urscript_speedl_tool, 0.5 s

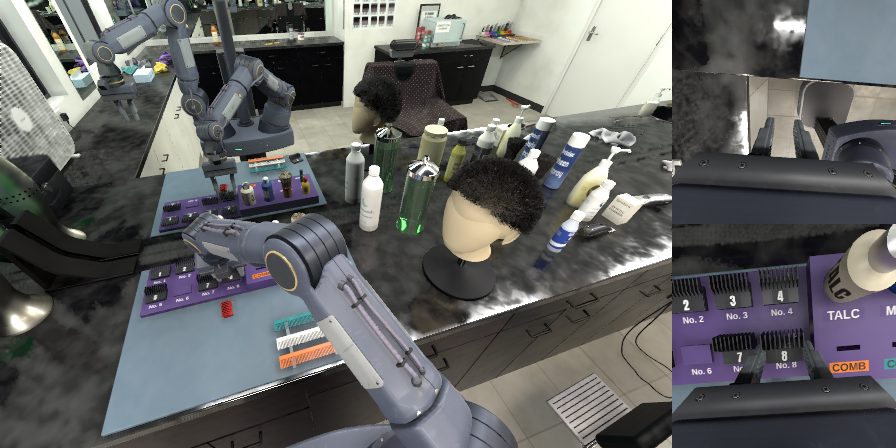R -293 633 487, -8 96 26, 96 0 30, 49. L -484 441 72, 0 100 0, 96 0 29, 25. Base. Camera 683, 0 67 74, 100 0 0

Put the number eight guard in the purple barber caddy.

speedl(in_tool([-0.005, -0.001, 0.018, -0.01, 0.02, 0.00]), a=5) # right
rq_move(152) # right
speedl(in_tool([0.000, 0.000, 0.000, 0.00, 0.00, 0.00]), a=5) # left
rq_move(197) # left
set_base([0.000, 0.000, 0.000])
